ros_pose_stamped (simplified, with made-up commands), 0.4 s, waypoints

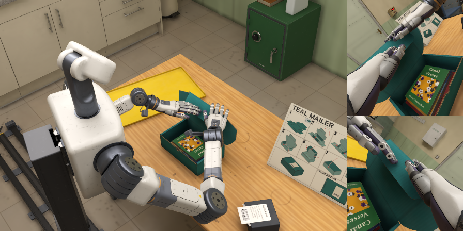R 568 151 170, 23 39 -89, 52 72 45, 31, tips 55 104 74, 26 147 92, 4 153 103, -18 145 97, -40 123 85. L 457 257 162, 27 -24 -93, -88 34 -34, 29, tips 55 -104 74, 26 -143 97, 4 -153 102, -16 -146 95, -40 -123 84. Base. Camera -82 -1027 1500, 27 68 -68, 90 -42 -6
right_pose: {position: {x: 0.5676, y: 0.1505, z: 0.1702}, orientation: {x: 0.295, y: 0.927, z: 0.227, w: 0.050}}
right_gripper: {position: 0.0310}
right_thumb: {thumb_x: 0.0549, thumb_y: 0.1037, thumb_z: 0.0743}
right_index: {index_x: 0.0264, index_y: 0.1468, index_z: 0.0924}
right_middle: {middle_x: 0.0044, middle_y: 0.1526, middle_z: 0.1026}
right_ring: {ring_x: -0.0179, ring_y: 0.1449, ring_z: 0.0972}
right_little: {little_x: -0.0401, little_y: 0.1232, little_z: 0.0846}
left_pose: {position: {x: 0.4567, y: 0.2575, z: 0.1618}, orientation: {x: -0.548, y: 0.816, z: -0.178, w: 0.047}}
left_gripper: {position: 0.0294}
left_thumb: {thumb_x: 0.0551, thumb_y: -0.1039, thumb_z: 0.0743}
left_index: {index_x: 0.0265, index_y: -0.1434, index_z: 0.0965}
left_middle: {middle_x: 0.0042, middle_y: -0.1532, middle_z: 0.1021}
left_ring: {ring_x: -0.0158, ring_y: -0.1464, ring_z: 0.0951}
left_little: {little_x: -0.0402, little_y: -0.1230, little_z: 0.0844}
base: {forward: 0.0000, left: 0.0000, turn_left: 0.000}

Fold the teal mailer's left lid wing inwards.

right_pose: {position: {x: 0.5665, y: 0.1492, z: 0.1603}, orientation: {x: 0.301, y: 0.929, z: 0.213, w: 0.044}}
right_gripper: {position: 0.0162}
right_thumb: {thumb_x: 0.0553, thumb_y: 0.1035, thumb_z: 0.0740}
right_index: {index_x: 0.0270, index_y: 0.1370, index_z: 0.1037}
right_middle: {middle_x: 0.0046, middle_y: 0.1522, middle_z: 0.1029}
right_ring: {ring_x: -0.0180, ring_y: 0.1446, ring_z: 0.0976}
right_little: {little_x: -0.0399, little_y: 0.1226, little_z: 0.0854}
left_pose: {position: {x: 0.4161, y: 0.2727, z: 0.1521}, orientation: {x: -0.550, y: 0.817, z: -0.170, w: 0.036}}
left_gripper: {position: 0.0288}
left_thumb: {thumb_x: 0.0552, thumb_y: -0.1039, thumb_z: 0.0744}
left_index: {index_x: 0.0264, index_y: -0.1435, index_z: 0.0964}
left_middle: {middle_x: 0.0042, middle_y: -0.1530, middle_z: 0.1021}
left_ring: {ring_x: -0.0184, ring_y: -0.1409, ring_z: 0.1016}
left_little: {little_x: -0.0400, little_y: -0.1217, little_z: 0.0859}
base: {forward: 0.0000, left: 0.0004, turn_left: 0.000}
